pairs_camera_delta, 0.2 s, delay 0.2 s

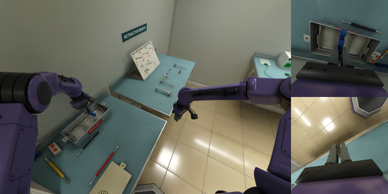R 204 134 685, 0 69 72, -79 44 -43, 14. L -381 91 705, 1 70 71, -43 65 -63, 13. Base. Camera 1537, 0 -70 -72

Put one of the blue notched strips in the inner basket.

R: position x=+0 y=+0 z=+0 | L: position x=-8 y=+12 z=+44 rotation rx=+0.5 ry=+2.4 rz=+3.2 grip=-13 | base forward=+0 left=+0 turn_left=+0.0
